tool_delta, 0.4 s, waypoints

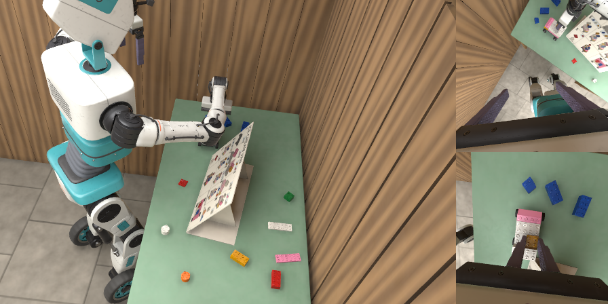R 84 1355 1377, 0 100 0, 100 0 -9, 31. L -267 987 1387, 0 100 0, 61 0 -79, 128. Base. Camera 2182, 8 74 67, 99 -11 0

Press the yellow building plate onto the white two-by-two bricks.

R500500503499500500515 L500500500 B500500500
